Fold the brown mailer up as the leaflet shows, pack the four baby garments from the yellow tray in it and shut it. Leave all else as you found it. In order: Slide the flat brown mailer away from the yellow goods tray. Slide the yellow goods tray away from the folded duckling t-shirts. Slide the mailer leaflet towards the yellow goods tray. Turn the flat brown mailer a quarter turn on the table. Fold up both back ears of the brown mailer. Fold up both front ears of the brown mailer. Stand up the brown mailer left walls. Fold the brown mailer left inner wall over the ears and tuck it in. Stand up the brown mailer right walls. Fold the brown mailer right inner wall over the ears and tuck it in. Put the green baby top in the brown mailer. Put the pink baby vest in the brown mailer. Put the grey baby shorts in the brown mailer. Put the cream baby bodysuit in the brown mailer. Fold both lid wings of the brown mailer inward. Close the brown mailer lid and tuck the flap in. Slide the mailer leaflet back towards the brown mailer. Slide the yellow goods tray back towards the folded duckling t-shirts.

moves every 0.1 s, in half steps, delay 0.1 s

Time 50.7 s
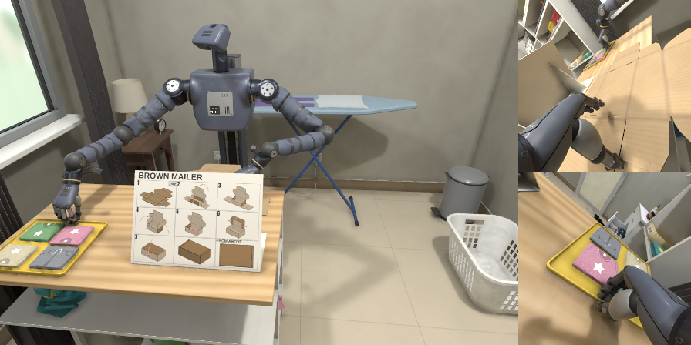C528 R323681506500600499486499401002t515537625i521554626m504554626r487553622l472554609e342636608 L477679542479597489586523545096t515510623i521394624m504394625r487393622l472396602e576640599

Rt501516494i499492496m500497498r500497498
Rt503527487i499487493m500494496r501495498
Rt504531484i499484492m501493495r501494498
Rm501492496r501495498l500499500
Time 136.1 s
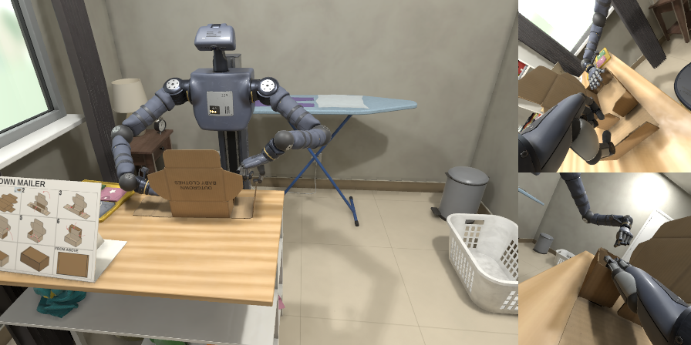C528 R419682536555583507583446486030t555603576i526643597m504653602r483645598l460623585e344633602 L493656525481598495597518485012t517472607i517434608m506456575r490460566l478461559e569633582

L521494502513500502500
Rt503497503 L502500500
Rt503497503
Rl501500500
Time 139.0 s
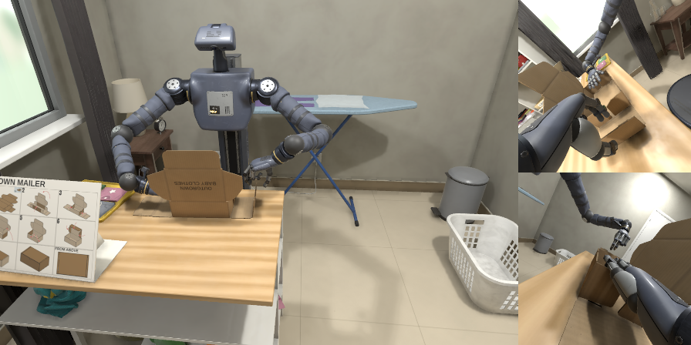C528 R419682536555583507583446486030t557603574i526643597m504653602r483645598l460623585e344633602 L497658526479598503597521487042t515484624i523427626m506427625r490460566l478461559e570633583

Rl499500500 L498508498t500496500i500501500m500501500
Rt501498503l499500500 L500508498
L500508498t500496500
Rt501498503l499500500 L498508498t500495499i500503499m500502499
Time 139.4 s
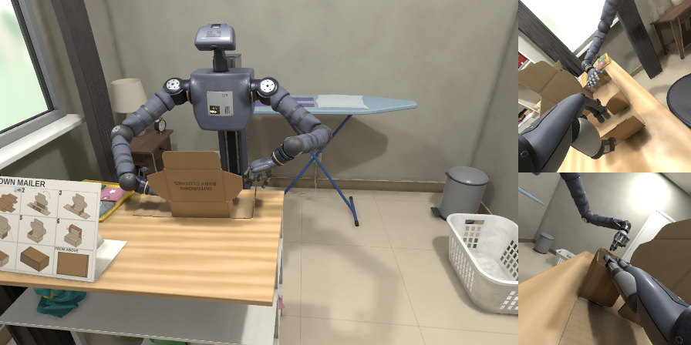C528 R419682536555583507583446486030t557603574i526643597m504653602r483645598l460622586e344633602 L497660526479598503597521487035t515479624i523429625m506430625r490460566l478461559e569634583

Rt502497504l500501499 L498508498t500499500i501500500m500499500
Rt503496504 L498508498m500499500
Rt504496503 Li500499501
Rt504496503
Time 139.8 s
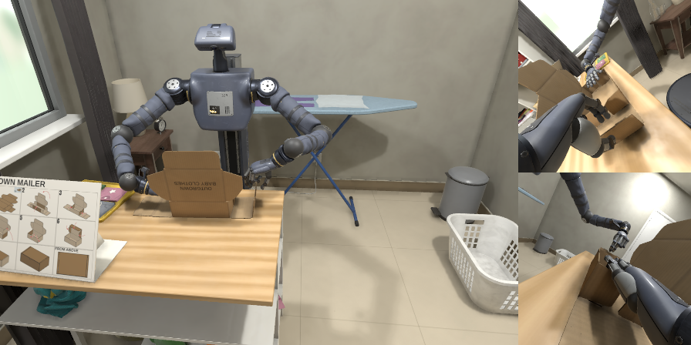C528 R419682536555583506583446486029t554604575i526643597m504653602r483645598l460623585e344633602 L497661526479598503597521487032t515477624i524430625m506429625r490460566l478461559e569635583

hold
Rt502497503
Rt502497503l500499501 L500502498
Rt503497503
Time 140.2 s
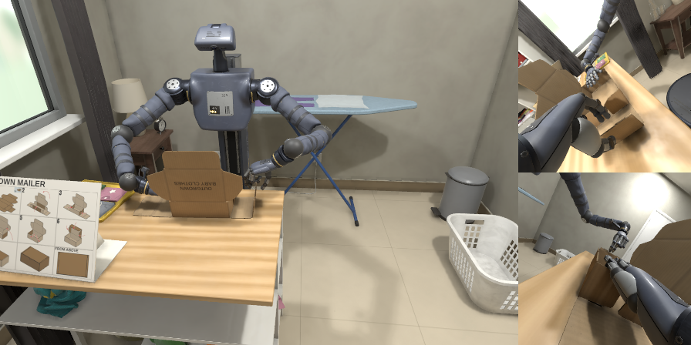C528 R419682536555583507583446486030t555604574i526643597m504653602r483645598l460623585e344633602 L497661526479598503597521487033t515477624i524430626m506429625r490460566l478461559e569635583

Rt504497503 L500508498
L498522498500496500500
L494534501500494500500
L494540503500494500500
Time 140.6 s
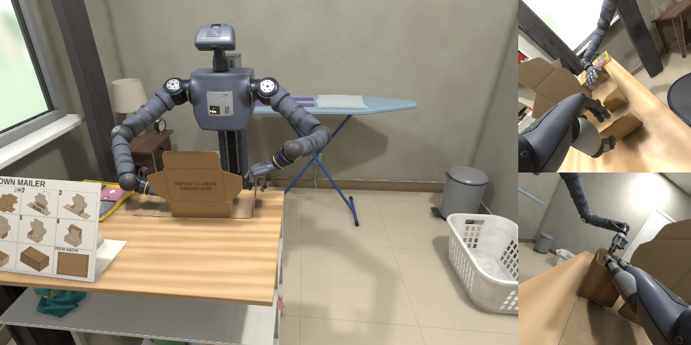C528 R419682536555583507583446486030t557603574i526643597m504653602r483645598l460623585e344633602 L497664526479598502597521489033t515477624i524430626m506429625r490460566l478461559e569635584

L496534501500494500500
L498518500
hold
Rt501498503 L500502498
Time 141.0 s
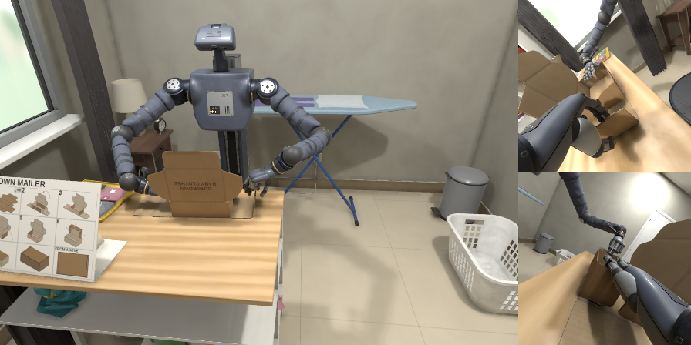C528 R419682536555583507583446486030t557603574i526643597m504653602r483645598l460623585e344633602 L496670527479598502597521492033t515477624i524430626m506429625r490460566l478461559e570638587

hold
Lt500495500i500507499m500504500
hold
Rt503497503 Lt500495500i500506500m500505500
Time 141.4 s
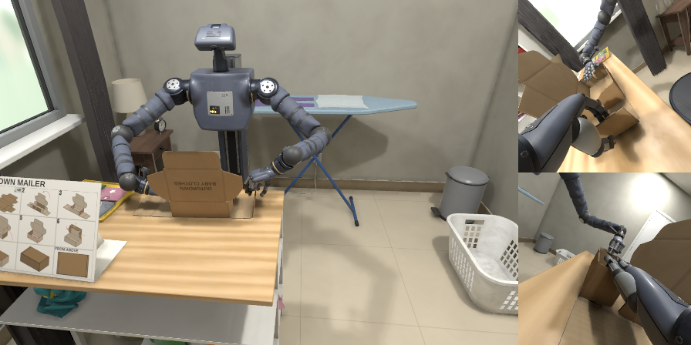C528 R419682536555583506583446486029t556604574i526643597m504653602r483645598l460623585e344633602 L496670527479598502597521492026t515474624i524435625m506432625r490460566l478461559e570638587

Lt500496500i500504500m500505500
Lt500496500i500504500m500504500
Rt503496503 Lt500496500i500505500m500505500
Rt504496503l500501500 Lt500496500i500505500m500505500
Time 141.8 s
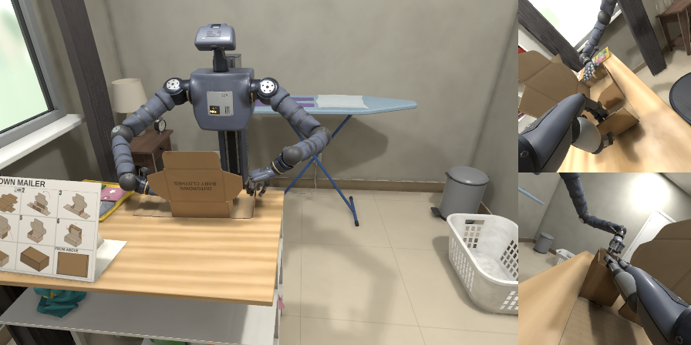C528 R419682536555583506583446486029t555604574i526643597m504653602r483645598l460623585e344633602 L496670527479598502597521492016t515469624i524440625m506437625r490460566l478461559e570638587

Rt503497503 Lt500496500i500505500m500505500
Lt499496500i500506500m500505500
Rl500499501 Lt499496500i500505500m500505500
Rl500498502 Lt500496500i500505500m500505500
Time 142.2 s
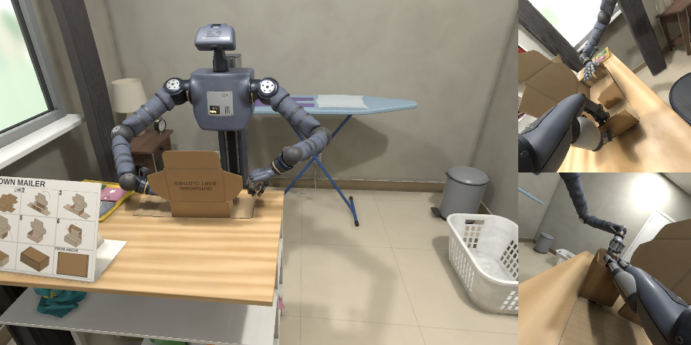C528 R419682536555583506583446487030t556604575i526643597m504653602r483645598l460624585e344633602 L496670527479598502597521492004t515465624i524447626m506444625r490460566l478461559e570638587

Rt502497502l500499501 Lt500495500m500505500
Lt500499500m500501500
Lt501494498i499504498m500501499
Rt505497503 L500502498t501489495i498507497m499503497r500500497l501500497
